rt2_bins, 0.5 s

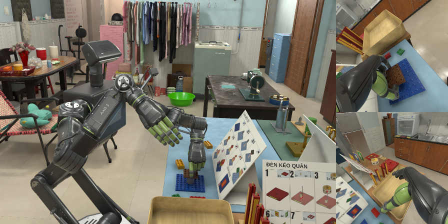R 528 -295 352, 50 41 -76, 64 -77 0, 96, tips 15 -12 123, 21 106 124, 4 106 125, -13 107 122, -28 104 102. L 526 -45 54, -6 0 -100, -34 94 2, 36, tips 15 -12 112, 16 -81 113, 6 -45 63, -10 -43 56, -22 -42 51. Base. Camera 850 -1145 739, -35 88 -33, 92 38 3

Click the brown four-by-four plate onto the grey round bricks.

0 128 128 128 128 128 128 0 128 128 128 128 128 128 128 128 128 128 128 128 128 128 128 128 128 124 128 128 128 199 128 135 130 128 121 131 128 128 128 128 128 128 128 128 128 128 128 128
